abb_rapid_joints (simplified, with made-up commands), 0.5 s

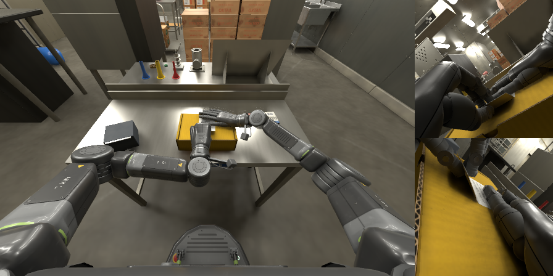R joints 55 30 -57 76 100 -39 -50, 580 -40 20, 20 42 -89, 38 80 46, 30, tips 56 104 74, 27 145 95, 5 155 101, -17 145 98, -40 123 85. L joints 64 22 -96 115 -28 -95 93, 501 5 97, 77 -1 -64, -64 1 -77, 0, tips 16 -40 124, 23 -53 125, 6 -53 126, -10 -43 56, -22 -42 51. Torso joints 281. Base. Head 0 47. Camera 95 -1 527, 65 0 -76, 0 -100 0
T_ROB_R: MoveAbsJ [54.6,30.5,-57.3,76.3,100.1,-38.9,-50.3], v10, fine, tool0;
T_ROB_R: g_MoveTo 30.3;
T_ROB_R: Set_thumb [55.7,104.3,73.8];
T_ROB_R: Set_index [27.0,144.5,95.4];
T_ROB_R: Set_middle [4.5,154.6,100.6];
T_ROB_R: Set_ring [-17.4,145.2,97.6];
T_ROB_R: Set_little [-40.2,123.1,85.1];
T_ROB_L: MoveAbsJ [64.4,21.7,-95.9,115.1,-27.8,-94.6,93.5], v10, fine, tool0;
T_ROB_L: g_MoveTo 0.0;
T_ROB_L: Set_thumb [15.5,-40.4,124.0];
T_ROB_L: Set_index [23.4,-53.1,125.2];
T_ROB_L: Set_middle [6.4,-53.3,125.6];
T_ROB_L: Set_ring [-9.8,-43.2,55.6];
T_ROB_L: Set_little [-22.1,-42.1,50.9];
Set_torso [280.6];
Set_base [0.0,0.0,0.0];
Set_head [0.0,46.9];

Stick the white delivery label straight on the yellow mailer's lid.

T_ROB_R: MoveAbsJ [54.6,30.4,-57.9,76.0,99.5,-39.0,-50.2], v20, fine, tool0;
T_ROB_R: g_MoveTo 27.9;
T_ROB_R: Set_thumb [54.7,103.2,75.8];
T_ROB_R: Set_index [26.9,141.4,99.6];
T_ROB_R: Set_middle [4.5,151.7,104.1];
T_ROB_R: Set_ring [-17.3,145.4,97.8];
T_ROB_R: Set_little [-40.1,123.0,85.3];
T_ROB_L: MoveAbsJ [64.4,21.7,-95.9,115.2,-27.7,-94.7,93.4], v10, fine, tool0;
T_ROB_L: g_MoveTo 20.5;
T_ROB_L: Set_thumb [15.1,-25.8,124.0];
T_ROB_L: Set_index [23.3,-65.2,125.0];
T_ROB_L: Set_middle [6.3,-65.5,125.4];
T_ROB_L: Set_ring [-9.8,-41.2,59.5];
T_ROB_L: Set_little [-21.6,-40.6,53.4];
Set_base [-0.1,0.0,0.0];
Set_head [0.1,46.8];
